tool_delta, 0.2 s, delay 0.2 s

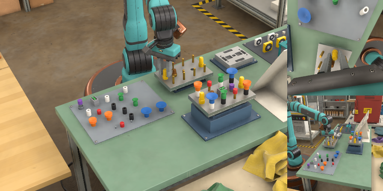R 22 1000 1472, 0 100 0, -83 0 56, 23. Camera 1068, -4 60 80, 100 6 0

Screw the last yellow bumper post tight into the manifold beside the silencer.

R500500500499500432500
